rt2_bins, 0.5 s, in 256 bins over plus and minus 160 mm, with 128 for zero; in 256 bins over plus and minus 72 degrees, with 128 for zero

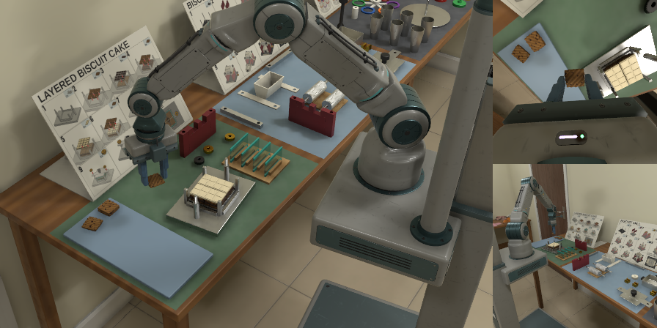R 558 235 926, 0 1 -100, -54 -84 -1, 39. Base. Camera -145 1244 1982, 32 -70 -64, -91 -42 1

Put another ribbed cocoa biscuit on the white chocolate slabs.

0 77 79 111 128 128 174 174 128 128 128
